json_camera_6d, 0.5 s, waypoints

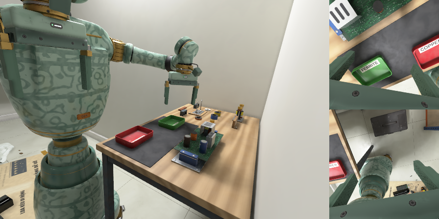R -211 -45 304, -8 95 29, -52 21 -83, 110. L 65 -33 659, -9 95 30, -97 -1 -26, 110. Base. Camera 316, 8 -95 -29
{"right": {"position": [-0.211, -0.045, 0.304], "rotation": [0.849, 0.215, -0.483, -0.523, 0.210, -0.826], "gripper": 0.110}, "left": {"position": [0.065, -0.033, 0.659], "rotation": [0.244, 0.313, -0.918, -0.966, -0.007, -0.259], "gripper": 0.110}, "base": [0.000, 0.000, 0.000]}

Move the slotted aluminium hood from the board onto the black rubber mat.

{"right": {"position": [-0.211, -0.045, 0.304], "rotation": [0.849, 0.215, -0.483, -0.523, 0.210, -0.826], "gripper": 0.110}, "left": {"position": [0.161, -0.026, 0.639], "rotation": [-0.341, 0.261, -0.903, -0.937, -0.171, 0.304], "gripper": 0.110}, "base": [0.000, 0.000, 0.000]}
